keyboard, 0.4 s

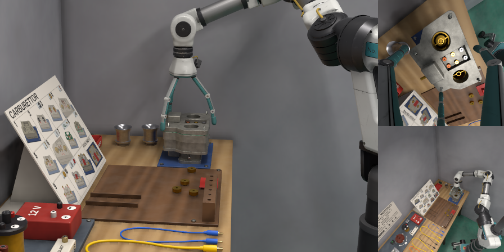R -11 537 1892, 0 100 1, 43 0 -90, 175, tips 0 -100 198, 86 50 198, -86 50 197. Base. Camera 644, 1 28 96, 100 -2 0

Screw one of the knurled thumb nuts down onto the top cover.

-
